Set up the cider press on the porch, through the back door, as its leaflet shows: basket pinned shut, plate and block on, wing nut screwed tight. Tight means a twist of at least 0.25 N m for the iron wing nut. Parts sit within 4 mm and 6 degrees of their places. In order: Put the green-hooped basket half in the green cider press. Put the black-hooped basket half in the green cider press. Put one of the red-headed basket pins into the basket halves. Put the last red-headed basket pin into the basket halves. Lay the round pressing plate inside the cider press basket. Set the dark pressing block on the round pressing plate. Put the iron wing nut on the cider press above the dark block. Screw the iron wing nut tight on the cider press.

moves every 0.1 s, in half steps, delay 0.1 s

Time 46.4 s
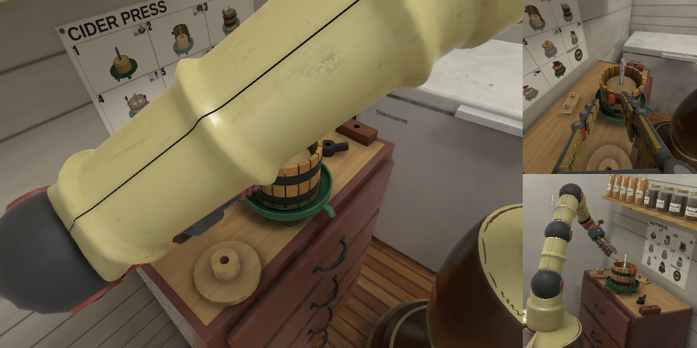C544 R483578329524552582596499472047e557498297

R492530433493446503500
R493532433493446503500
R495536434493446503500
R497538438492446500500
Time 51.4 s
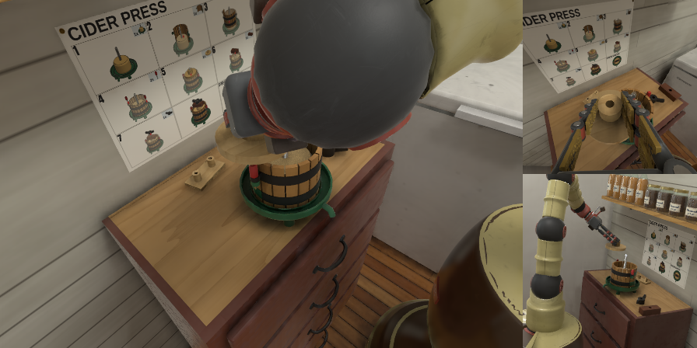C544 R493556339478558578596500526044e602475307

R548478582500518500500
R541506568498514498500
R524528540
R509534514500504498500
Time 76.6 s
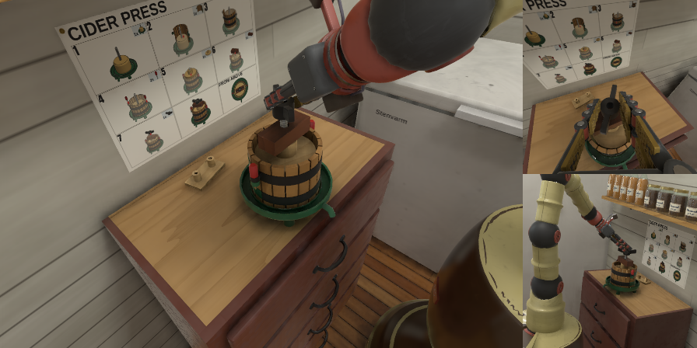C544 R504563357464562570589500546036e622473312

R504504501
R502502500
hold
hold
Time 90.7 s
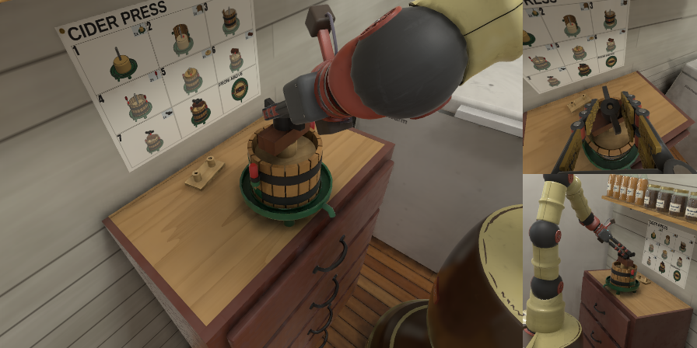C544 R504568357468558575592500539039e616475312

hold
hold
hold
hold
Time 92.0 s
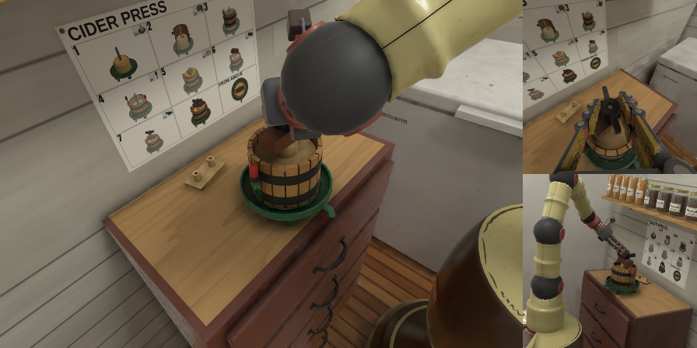C544 R503568357491557581599500512036e601478310

R500496502500530502500
R500496502500530502500
R500496502500530502500
R500498500502530500500
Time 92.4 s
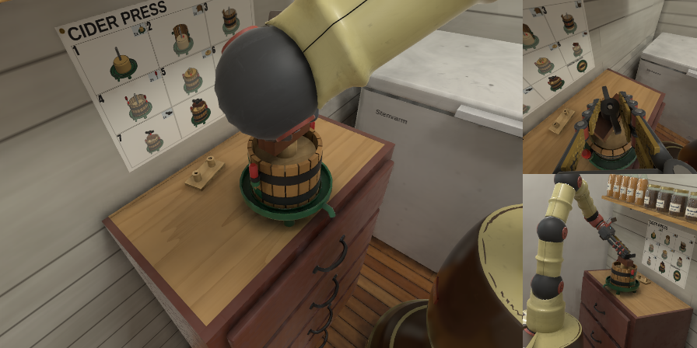C544 R503568357508558581600500490036e590481309

R500498502502528500500
R500498502500524502500
hold
R502496500499508504500
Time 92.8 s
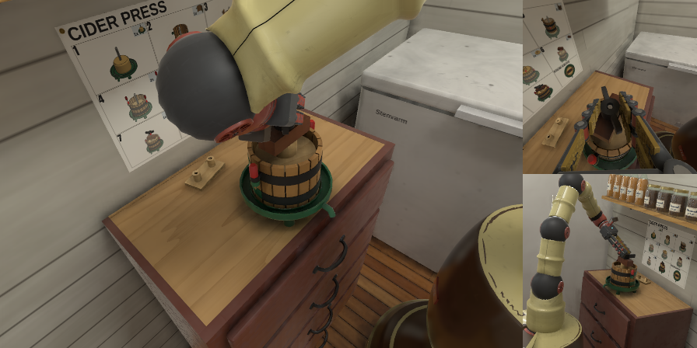C544 R502568357523557579596499472036e581484309

hold
hold
R502496500500502502519
hold
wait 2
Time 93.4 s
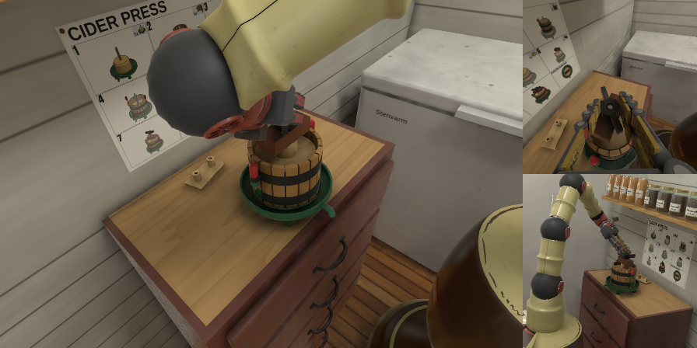C544 R502568357525557578595499470036e580485310

hold
hold
R504498503
hold
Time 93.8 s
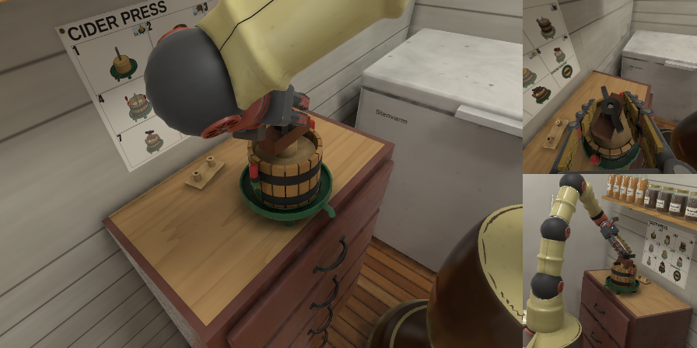C544 R502568357525558578595500470055e580485310

R504494501
R501480496
R500462488500500500534
R503450478
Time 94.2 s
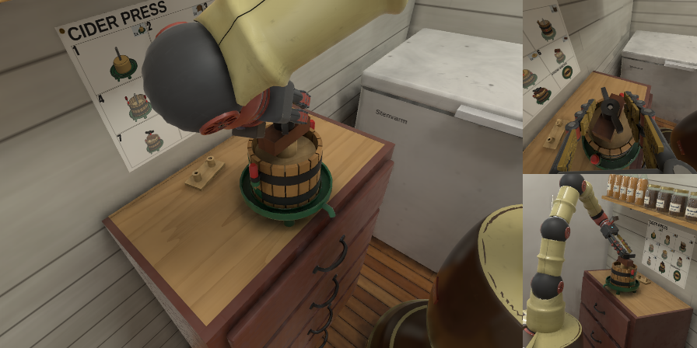C544 R502566356525558578595500470055e580484310

R509448465
R520450443
R532456423
R536458414
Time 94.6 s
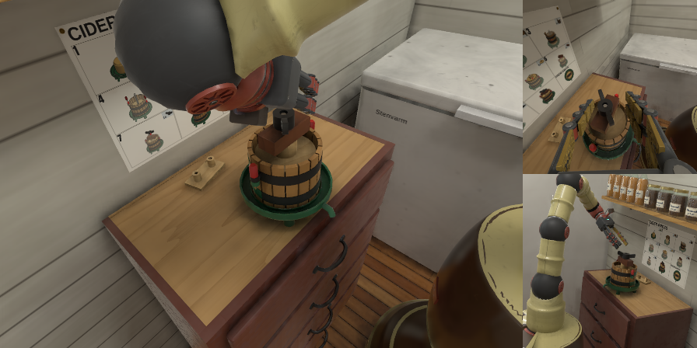C544 R504556347525558578595500470065e584482308

R535462419
R527468438500502500500
R521478459
R512488480
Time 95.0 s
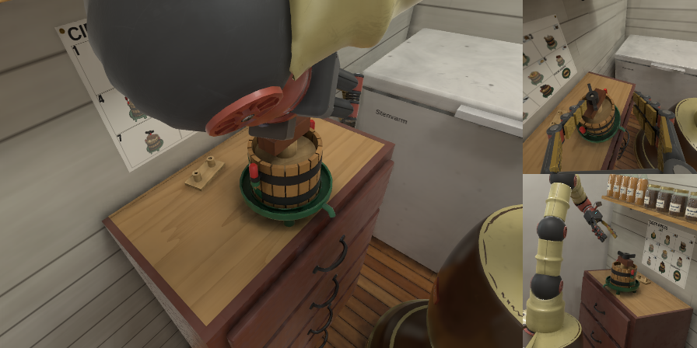C544 R510550332525557578595500470089e590480304

hold
hold
hold
hold
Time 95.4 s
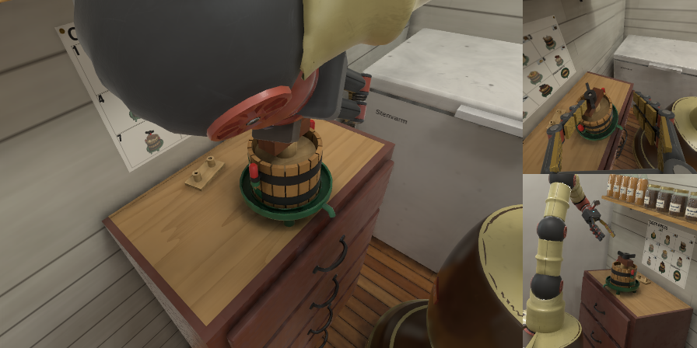C544 R511549331525557578595500469089e591480303

hold
hold
hold
hold
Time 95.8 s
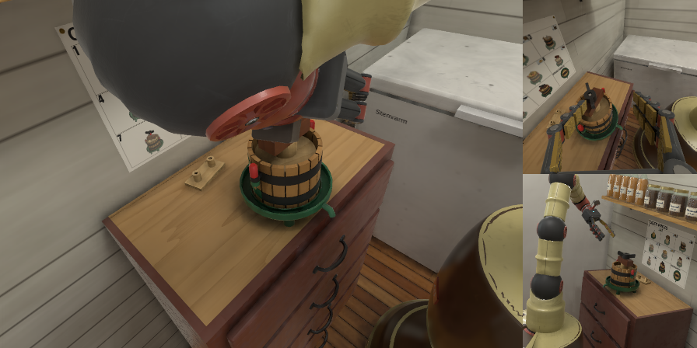C544 R511549331525557578595500469089e590480303

hold
hold
hold
hold
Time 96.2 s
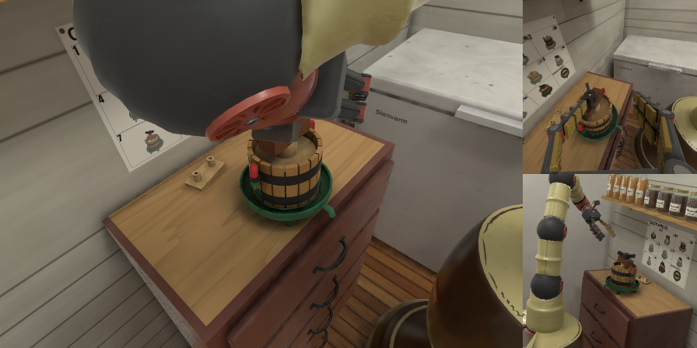C544 R511549331525557578595500469089e590480303

done
